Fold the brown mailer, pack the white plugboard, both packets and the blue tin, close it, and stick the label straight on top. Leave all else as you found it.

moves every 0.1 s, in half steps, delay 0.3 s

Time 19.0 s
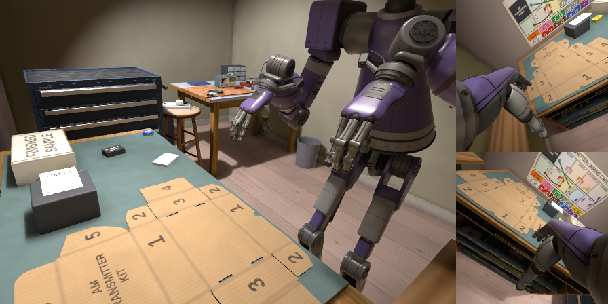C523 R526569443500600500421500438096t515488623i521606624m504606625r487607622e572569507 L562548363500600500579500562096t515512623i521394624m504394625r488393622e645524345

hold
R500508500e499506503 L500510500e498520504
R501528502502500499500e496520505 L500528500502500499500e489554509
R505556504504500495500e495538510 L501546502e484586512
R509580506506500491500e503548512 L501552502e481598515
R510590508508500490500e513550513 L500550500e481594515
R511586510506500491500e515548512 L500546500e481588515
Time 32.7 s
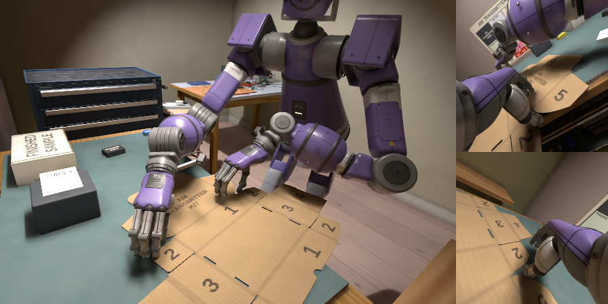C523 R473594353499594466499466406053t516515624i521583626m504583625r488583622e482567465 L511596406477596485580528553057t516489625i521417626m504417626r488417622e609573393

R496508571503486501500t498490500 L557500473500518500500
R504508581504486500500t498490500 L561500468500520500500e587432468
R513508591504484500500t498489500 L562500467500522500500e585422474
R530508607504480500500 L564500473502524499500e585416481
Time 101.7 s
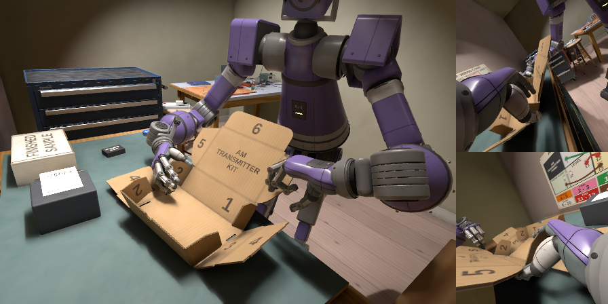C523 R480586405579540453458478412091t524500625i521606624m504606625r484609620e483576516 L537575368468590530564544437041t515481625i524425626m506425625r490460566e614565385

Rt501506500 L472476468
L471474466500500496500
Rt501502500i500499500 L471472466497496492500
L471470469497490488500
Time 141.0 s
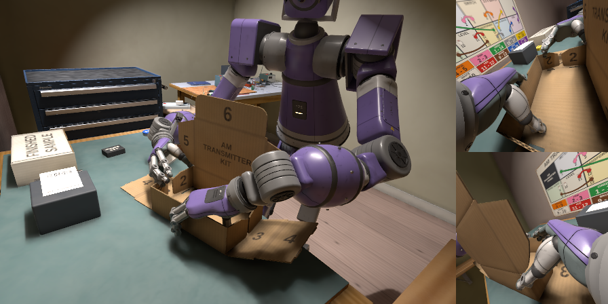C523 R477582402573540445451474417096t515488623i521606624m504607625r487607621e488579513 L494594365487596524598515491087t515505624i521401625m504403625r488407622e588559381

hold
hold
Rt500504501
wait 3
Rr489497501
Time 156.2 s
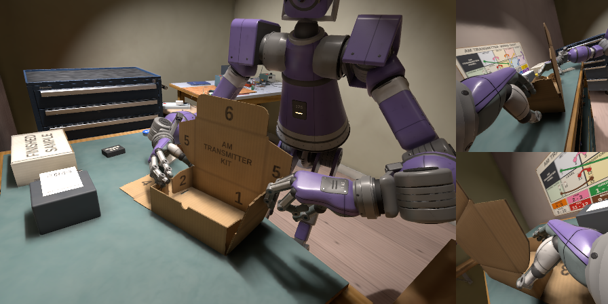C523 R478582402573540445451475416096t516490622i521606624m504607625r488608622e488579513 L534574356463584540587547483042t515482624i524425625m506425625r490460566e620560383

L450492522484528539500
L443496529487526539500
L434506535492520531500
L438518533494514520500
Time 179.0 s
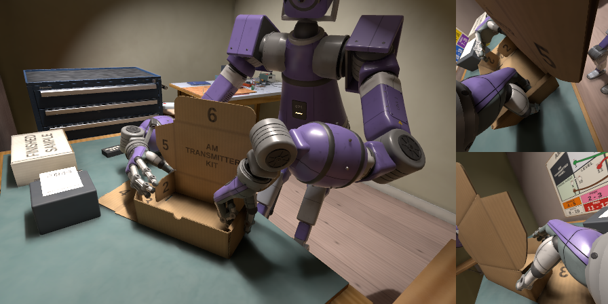C523 R469583392582539459469469410096t515487622i521606624m504607625r488607622e479575493 L515594366520597487579476443007t518465624i523443624m506443623r490456556e591554377

Rr498498500
hold
R499504498503496498500t495505500
R502506499507494496500r498499500
Rt496505501
hold
Rr499500500
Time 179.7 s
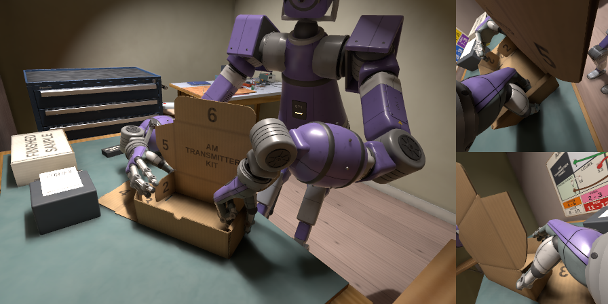C523 R469583393583539460470470410096t515489622i521606624m504607625r488606622e479574492 L515594366520597487579476443007t518465624i523443624m506443623r490456556e591554377

Rr499501500 L499500498
Rr500501500
Rr500501500
Rt498504500r501501500
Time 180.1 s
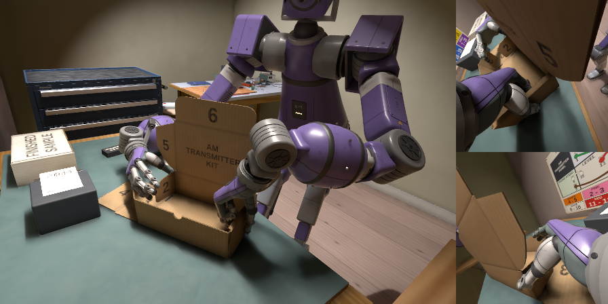C523 R469583393584538462471473408096t514489622i521606624m504607625r486606622e478574492 L514594365520597487579476443007t518465624i523443624m506443623r490456556e591554377

hold
hold
Rt498504501
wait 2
Rr501500500
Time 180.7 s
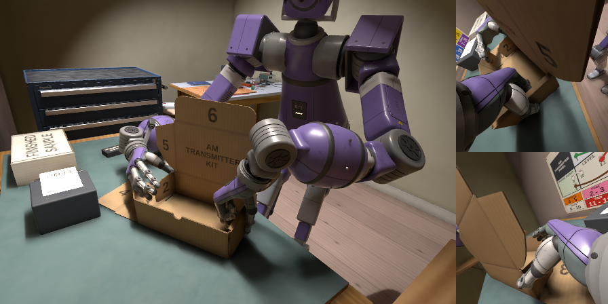C523 R469584393584538462471473408096t515489622i521606624m504607625r487607622e478574492 L514594365520597487579476443007t518465624i523443624m506443623r490456556e590554377

hold
hold
hold
Rt498504501
hold
hold
hold
Rt498504500
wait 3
Rt497502500
hold
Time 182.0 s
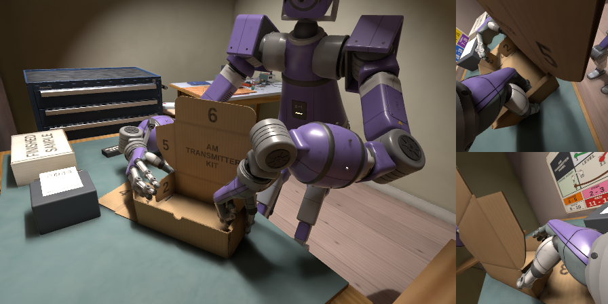C523 R469584393584538462471473408096t516490622i521606624m504607625r488607622e478574492 L514594365520597487579476443007t518465624i523443624m506443623r490456556e590554377

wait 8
R499494503492500505500
R500490504484500508500
R502488506478498510500
R503490508479498508500
R502494506485500507500t499502500
hold
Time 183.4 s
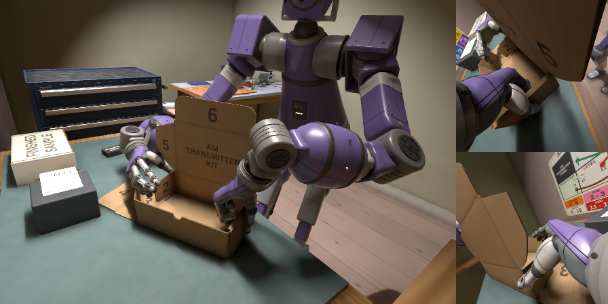C523 R469582393583539459472466410096t515490622i521606624m504607625r488607622e480575492 L514594365520597487579476443007t518465624i523443624m506443623r490456556e590554377

hold
Rt500501500
hold
hold
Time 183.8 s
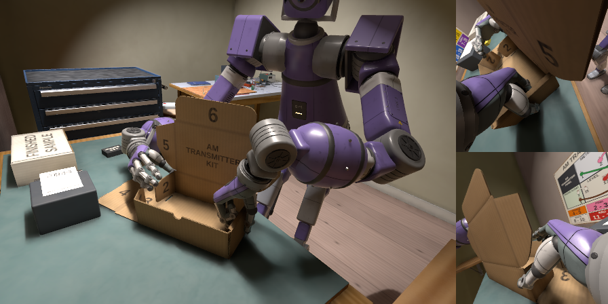C523 R470581394581538456474457413096t514491622i521606624m504607625r488607622e481576493 L514594365520597487579476443007t518465624i523443624m506443623r490456556e590554377

Rt500501500
hold
Rt501501500
Rt501501501
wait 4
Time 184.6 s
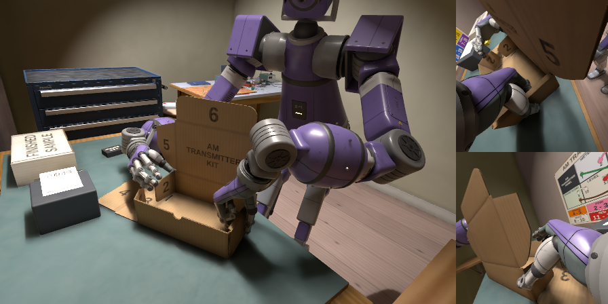C523 R470581394581538456474457413096t516490622i521606624m504607625r488607622e481576493 L514594365520597487579476443007t518465624i523443624m506443623r490456556e591554377

hold
hold
hold
hold
hold
hold
hold
hold
hold
Rt499502500
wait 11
Lt501490497i499504499m500502500
L500502500t502480493i498509497m500506498r500501501
L500506500t504469486i498514494m499511495
L500512500i498514494
R499500498 L498516501t503469485i498515493m499510495
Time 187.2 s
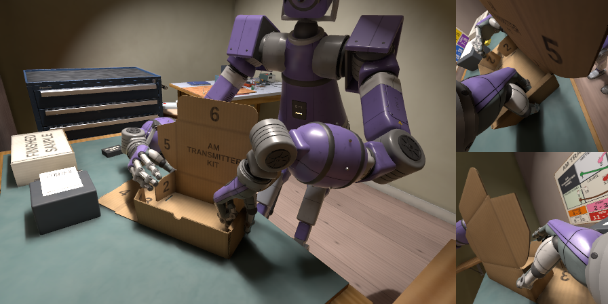C523 R470581394581538456474457413096t516491622i521606624m504607625r488607622e481576493 L514594365520597487579476443005t518465624i523443624m506445623r490456556e591554377

L500520500m500509496r500500499
L500520500i498514494m500508496
Lt501468485i498512496m500509496
hold
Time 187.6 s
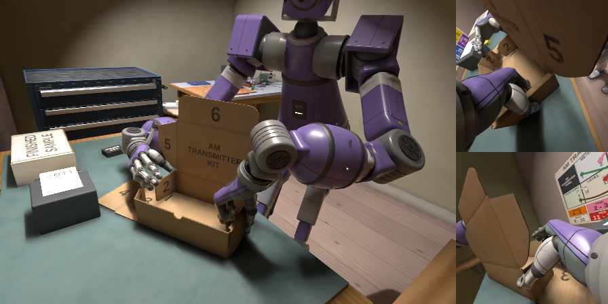C523 R470581394581538456474457413096t515491622i521606624m504607625r488607622e481576493 L514595365519597487579477444003t518464624i523445623m505447622r490457557e591554377

hold
hold
hold
hold
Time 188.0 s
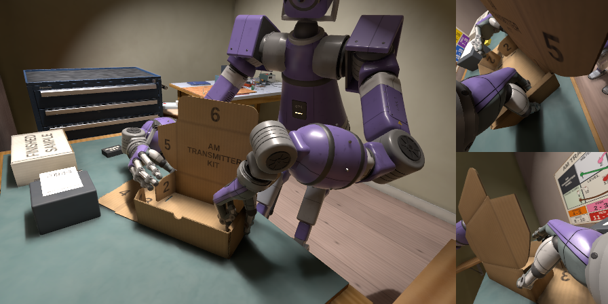C523 R470581394581538456474457414096t515490622i521606624m504607625r488607622e481576493 L514595365519597487579477444003t519465624i523445624m506447622r490457556e591554377

hold
hold
hold
hold
hold
hold
hold
hold
hold
hold
Rt500501500
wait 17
L503528501t501465482i498512494m499509495
Rt501502500 L503534501t501464481i497513494m499510495
Lt502463481i497513494m500510495
L502530499
Rt500501501
hold
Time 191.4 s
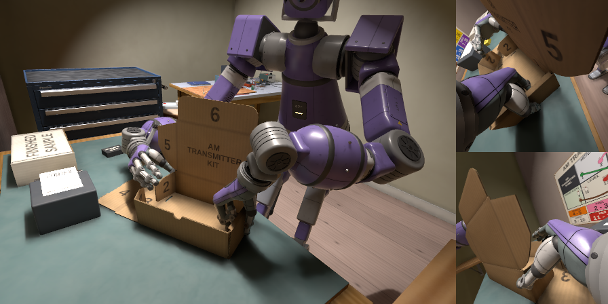C523 R470581394581538456474457414096t516491622i521606624m504607625r488607622e481576493 L514596366519597487579477444003t519465624i522446623m504449621r490457556e591555377

hold
Rt499502500
Rt499502500
L503522501t500474489i499508497m499506497
L500514500t500494498i500502499m500502499
L497508499t500501500i500499500m500499500
L497504499t500501500i500498500m500498500
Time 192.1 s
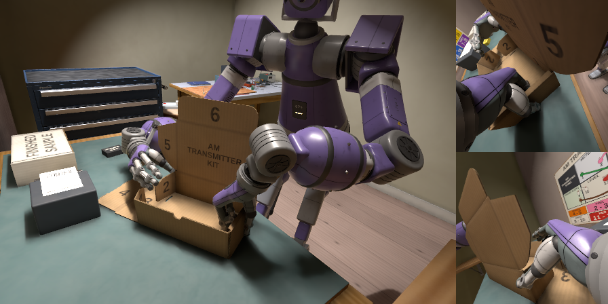C523 R470581394581538456474457413096t516491622i521606624m504607625r488607622e481576493 L514596365518597487579477443003t520465624i521447623m507448622r490457556e590555377

Rt498502500 L497500499t500501500i500497501m500497501
L497496502t500501500i500496501m500497501
L495494503t498506500i501490502m501491502r500501502
L493492504t496506499i502486502m500490502r500501505
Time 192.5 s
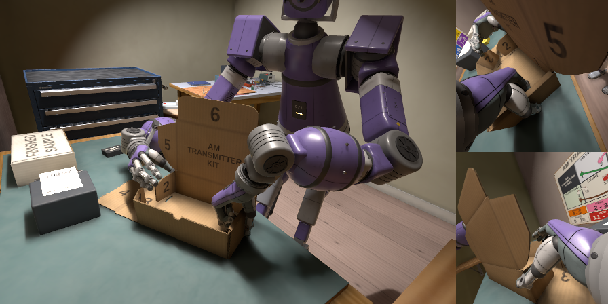C523 R470581394581538456474457413096t517490622i521606624m504607625r488607622e481576493 L514597365520597487579477443006t520469625i521447622m507447621r490457556e590555377

Rt497501500 L493492504t495505499i502485502m500491502r500501505
L493494504t495502499i502487501m499494502r500501505
L495494503t496500499i502493500r500501505
Lt498498500i501502500r500502505
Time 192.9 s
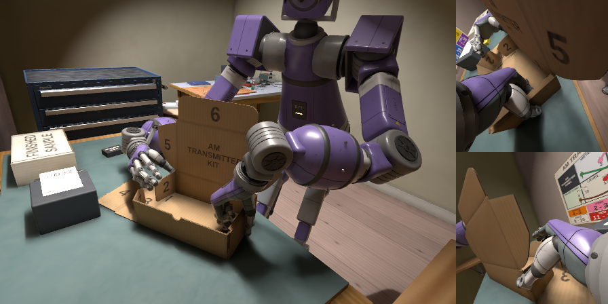C523 R470581394581538456474457413096t517491622i521606624m504607625r488607622e481576493 L513595366520597487579477443024t518475625i523434625m507437624r490458559e589554377

Lt500498500i500504500
Rt497502500 L498502501t501499500
Lt501498500i499500500
Lt501489498i499503499m500505498r500499499
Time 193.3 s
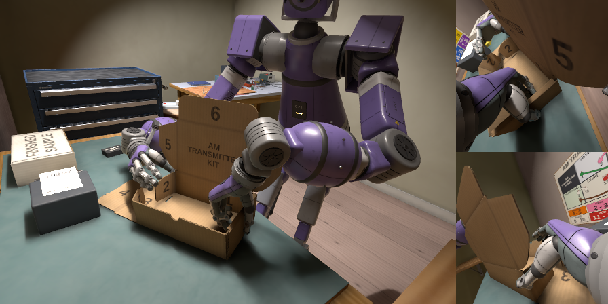C523 R470581394581538456474457413096t516490622i521606624m504607625r488607622e481576493 L512594366519597487579477444033t514479624i524428625m506433625r490460565e588554377

Rt496502501 Lt502480496i499507499m500509497r500500497
Lt503471491i499512497m499513495
Lr500500497
Lt501481494m499508498r500500497
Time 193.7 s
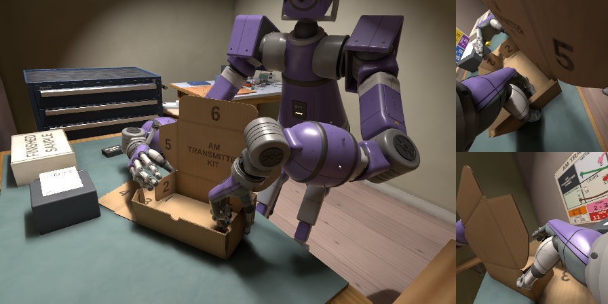C523 R470581394581538456474457413096t516491622i521606624m504607625r488607622e481576493 L512594367519597487579477443032t514479624i524430625m506433625r490460566e588554377

Lt501490498i500502500m500504500
Rt498505501 Lt501495499i500500501m500501500r500499497
Lt501498500i500498501m501500500r500499497
Lt500499500i500497501m500499500
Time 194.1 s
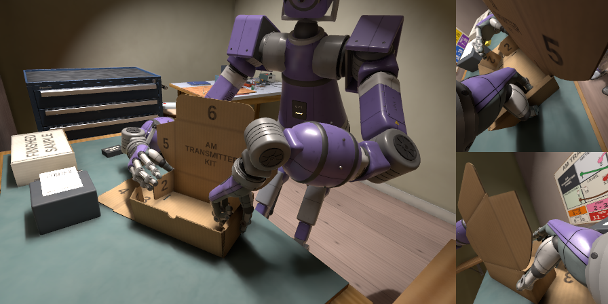C523 R469581394581538457474458413096t514488622i521606624m504607625r488607622e481576493 L512594366520597487579477444014t514468622i523437623m506440624r490460561e588554377

Lt499500500m500499500r500499498
Rt498503500 Lt499500500i500497500m500499500r500499500
Lt500501500m500499500r500500502
Lr500501503
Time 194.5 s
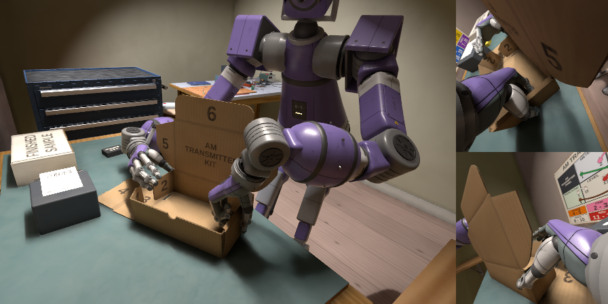C523 R469581394581539457474458413096t515489622i521606624m504607625r488607622e481576493 L512594367520597487579477443020t514471624i523434625m506438624r490459558e588554377

Lt501499500m500500501r500501503
Lr500501503
Lt501499500r500500503
Rt498502500 Li501500501
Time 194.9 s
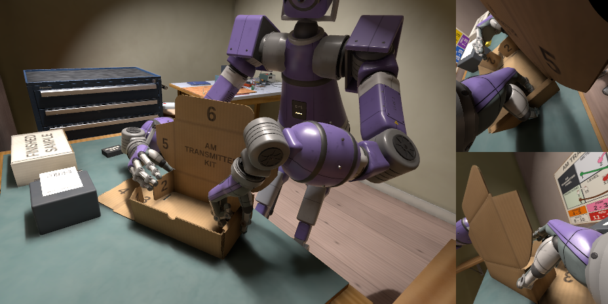C523 R470581394581538456474458413096t515491622i521606624m504607625r488607622e481576493 L512594367519597487579477443024t514473624i523432625m506437625r490459560e588554377

Lr500500502
hold
Rt499502500
hold
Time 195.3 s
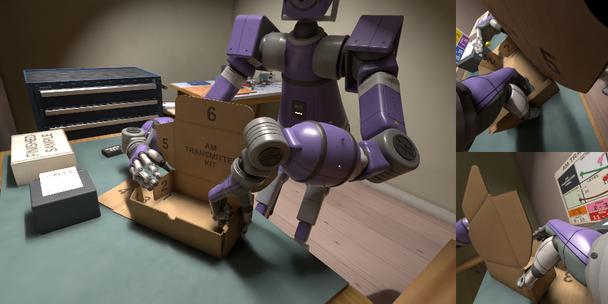C523 R470581394581538456474458413096t515491622i521606624m504607625r488607622e481576493 L512594367519597487579477443024t514473624i524432625m506436626r490459563e588554377

hold
Lr500500501
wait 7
L500488496506486513500
L500478493516476528500t501500500
L502470492520476539500t500501500i500499500m500499500
L505468492524484544500i500498500
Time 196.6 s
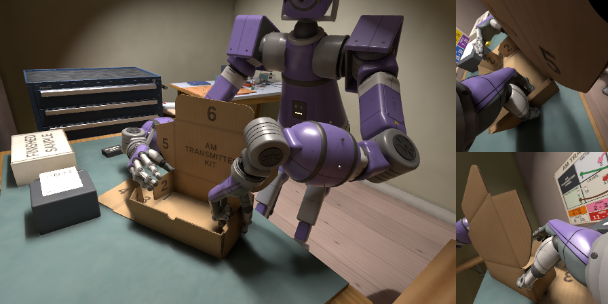C523 R470581394581538456474458413096t516491622i521606624m504607625r488607622e481576493 L512594367519597488580477444024t514473624i524432626m506436626r490459565e590555377

L507468493525492546500t500498500i500497500m500498500
Rt498501500 L508474495524496544500t500496499i500497500m500497500
Rt500497501 L507484496514498529500t500495499i500497500m500496500
Rt501496501r499500500 Lt499493498m500497499
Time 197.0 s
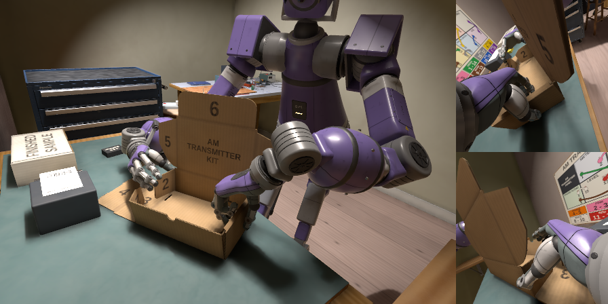C523 R470581394581538456473457413096t515492622i521606624m504607625r488607622e481576493 L511589366496600502589504455032t514481625i524431626m506435626r490459566e598559379

R500500500 Lt499496499
Lt500496499
Lt500496499
hold
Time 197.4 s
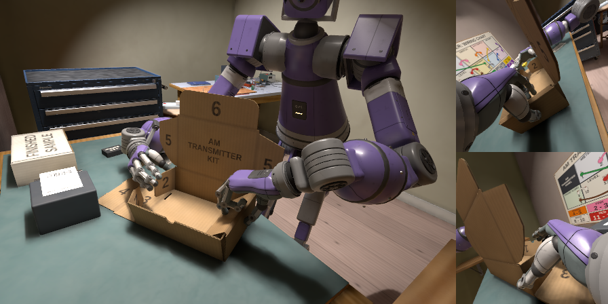C523 R469581394581538456474457413096t514488623i521606624m504607625r488607622e481576493 L512585365475596512586527458036t514480624i524428626m506430626r490459565e604562382

L499500503
L500500504m500502500
Lt500496500
L500500500501500502500m499502500
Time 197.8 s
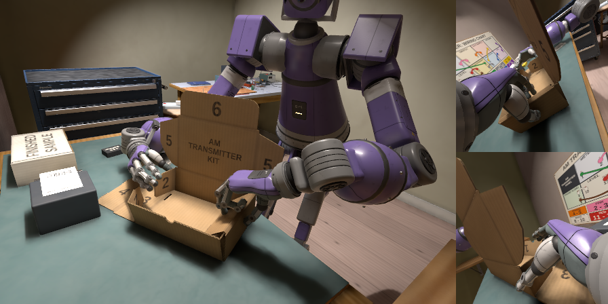C523 R469581394581538456474457413096t515487623i521606624m504607625r487607622e481576493 L512585365476596512586527458036t514479624i524427626m506429625r490459565e604562382

Rt501503501 Lt501496500m499503500
L500500500
R500500500500504500500 Lm500503499
R498498511494524506500 L500502500
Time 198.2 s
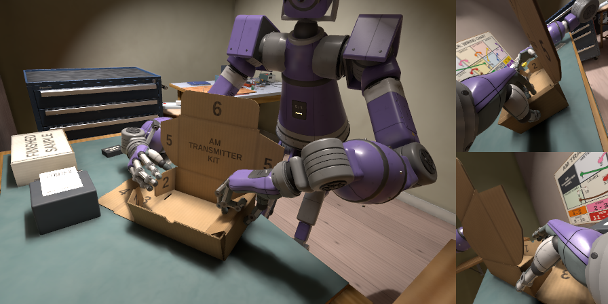C523 R469581394581538456474457413096t515486623i521606624m504607625r487607622e481576493 L512585366475596512586528458035t513479624i524427626m506430626r490459565e605563382

R494496520489544509500 L500504500
R491498527495558508500t500503500 L501506502t502495499m501502499
R488502522503558501500t499501500e554522581 L501506502
R487508513514544489500t499500500 L500506500
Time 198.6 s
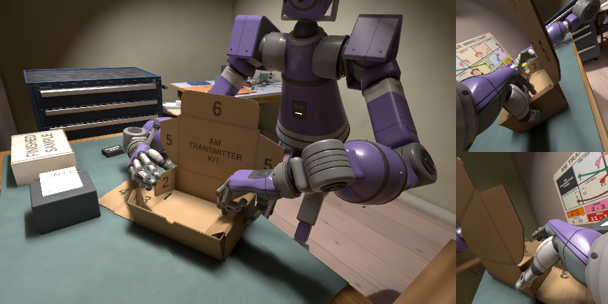C523 R469581395575540447466455418096t516488623i521606624m504607625r487607622e486580500 L512585365475596512586528458035t514479624i524427626m506431626r490459565e605563382

R488512503522528479500t499499500 L499506498
R490510499516514485500
hold
R500502500502500499500 Lt500497500
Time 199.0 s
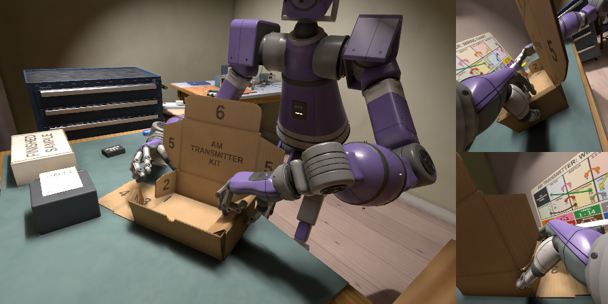C523 R466582398554542427438460432096t515488623i521606624m504607625r487607622e491581513 L512586366475596512586528458034t515478624i524427626m507431625r490459565e605563383

Lm499502500
hold
R501498497500498500500
R501498487503488505500
